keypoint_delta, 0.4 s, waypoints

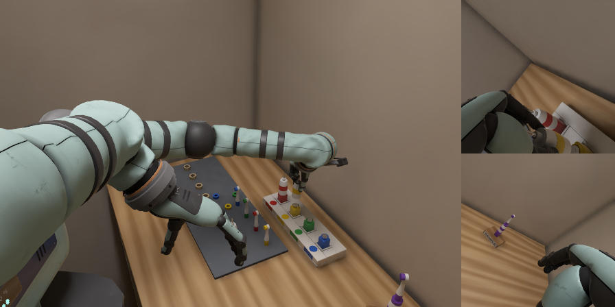R -44 381 349, 0 100 0, 99 0 -10, 81, tips 13 -10 103, 18 89 104, 3 90 105. L 180 646 836, -1 100 -1, 30 0 -95, 13, tips 13 -21 104, 13 -54 106, 6 -38 53. Base. Camera 1586, -1 54 84, 100 2 0

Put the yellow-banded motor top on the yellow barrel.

R499500500501499501501499501 L500524500498499512505499488t501485496i502514496m500500500 B500500500
